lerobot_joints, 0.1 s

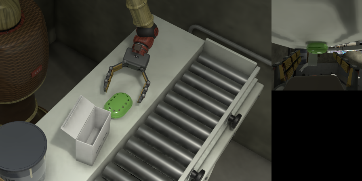R joints -31 39 35 83 -67 76 -27, 586 42 45, 23 -90 -36, 96 28 -8, 120. Torso joints 291. Camera 1103 -875 1316, -29 58 -76, 83 55 10
{"j1.pos": -30.7, "j2.pos": 39.3, "j3.pos": 34.8, "j4.pos": 83.2, "j5.pos": -67.1, "j6.pos": 76.2, "j7.pos": -26.6, "grip.pos": 91, "t1.pos": 290.8}

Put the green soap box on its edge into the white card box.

{"j1.pos": -31.2, "j2.pos": 44.2, "j3.pos": 35.4, "j4.pos": 80.1, "j5.pos": -69.2, "j6.pos": 80.7, "j7.pos": -23.6, "grip.pos": 79, "t1.pos": 290.8}
